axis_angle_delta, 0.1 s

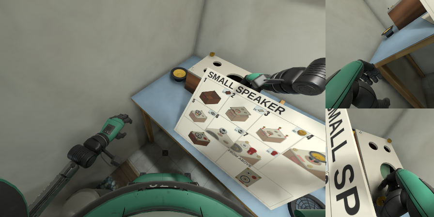R 431 -325 149, 1 0 -100, 100 4 1, 20, tips 15 23 124, 15 73 126, 6 43 74, -10 40 66, -21 39 60. L 369 166 -6, 39 -15 -91, -84 35 -41, 46, tips 15 -17 124, 21 -77 125, 4 -77 125, -13 -77 121, -27 -79 109. Base. Head 0 50. Camera 122 -10 527, 56 1 -83, 0 -100 -1

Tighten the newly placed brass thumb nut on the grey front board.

right position: -0.1 0.0 -0.1; rotation: -0.05 1.00 -0.07 0.3; gripper: 1.9; thumb: 0.0 -0.2 0.0; index: 0.0 -0.3 -0.1; middle: 0.0 0.0 0.0; ring: 0.0 0.0 -0.1; little: 0.0 0.0 0.0
left position: 0.0 0.0 0.0; gripper: 4.6; thumb: 0.0 0.0 0.0; index: 0.0 -0.1 0.1; middle: 0.1 0.0 0.0; ring: 0.0 0.0 0.0; little: 0.0 0.0 0.0
